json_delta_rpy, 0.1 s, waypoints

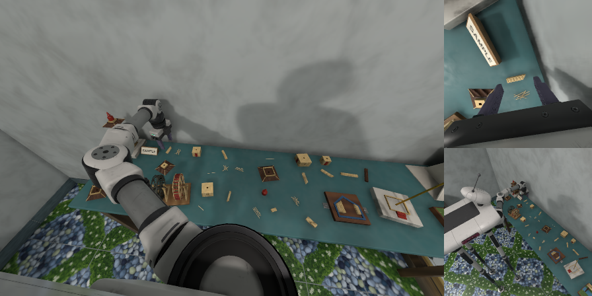R 774 387 57, 0 0 -100, 98 -18 0, 64. Base. Camera 248 10 638, 67 9 -74, 13 -99 0

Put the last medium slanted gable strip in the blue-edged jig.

{"arm": {"position": {"x": 0.0, "y": 0.1, "z": -10.0}}, "base": {"forward": 0.1, "left": -0.1, "turn_left": 0.0}}
